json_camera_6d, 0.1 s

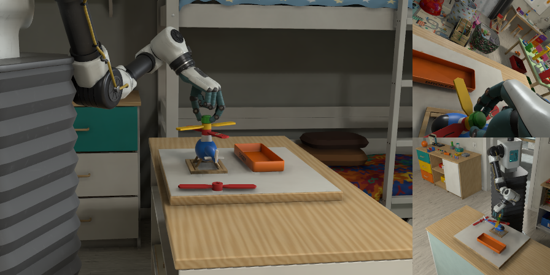R 0 -56 1535, -2 98 20, 96 7 -26, 22, tips 15 29 124, 24 66 125, 6 66 125, -10 40 63, -21 39 57. Base. Camera 419, 2 -98 -20
{"arm": {"position": [0.000, -0.056, 1.535], "rotation": [0.273, -0.189, 0.943, 0.962, 0.074, -0.264], "gripper": 0.022, "thumb": [0.015, 0.029, 0.124], "index": [0.024, 0.066, 0.125], "middle": [0.006, 0.066, 0.125], "ring": [-0.010, 0.040, 0.063], "little": [-0.021, 0.039, 0.057]}, "base": [0.000, 0.000, 0.000]}

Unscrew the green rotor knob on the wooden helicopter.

{"arm": {"position": [0.000, -0.057, 1.534], "rotation": [-0.006, -0.202, 0.979, 1.000, 0.019, 0.010], "gripper": 0.007, "thumb": [0.016, 0.046, 0.119], "index": [0.022, 0.055, 0.122], "middle": [0.006, 0.058, 0.122], "ring": [-0.010, 0.040, 0.062], "little": [-0.020, 0.039, 0.056]}, "base": [0.000, 0.000, 0.000]}
